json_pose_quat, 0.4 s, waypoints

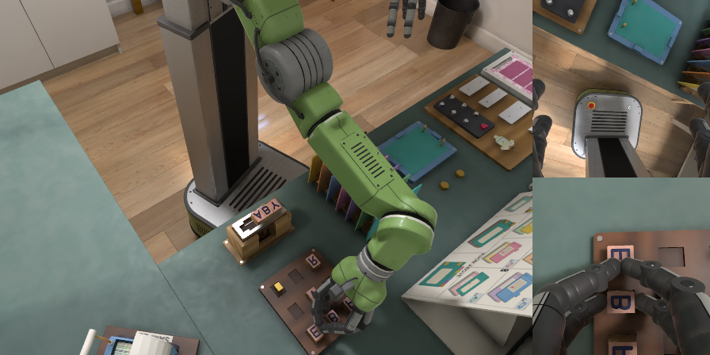R 529 -466 41, -14 -48 -87, -95 31 -1, 0, tips 18 -7 147, 18 6 147, -18 19 147, -18 -20 147. L 347 160 257, 28 -21 -94, 10 -97 24, 126, tips 18 74 147, 18 -74 147, -18 -74 147, -18 74 147. Base. Camera 559 -724 805, -33 49 -81, 82 57 1
{"right": {"position": [0.529, -0.466, 0.041], "rotation": [0.204, 0.565, -0.784, 0.157], "gripper": 0.000, "thumb": [0.018, -0.007, 0.147], "index": [0.018, 0.006, 0.147], "middle": [-0.018, 0.019, 0.147], "ring": [-0.018, -0.020, 0.147]}, "left": {"position": [0.347, 0.160, 0.257], "rotation": [0.114, 0.982, 0.065, 0.133], "gripper": 0.126, "thumb": [0.018, 0.074, 0.147], "index": [0.018, -0.074, 0.147], "middle": [-0.018, -0.074, 0.147], "ring": [-0.018, 0.074, 0.147]}, "base": [0.000, 0.000, 0.000]}

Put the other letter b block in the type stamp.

{"right": {"position": [0.529, -0.467, 0.056], "thumb": [0.018, -0.002, 0.145], "index": [0.018, 0.000, 0.144], "middle": [-0.018, 0.014, 0.145], "ring": [-0.018, -0.015, 0.145]}, "left": {"rotation": [0.115, 0.982, 0.065, 0.133]}}
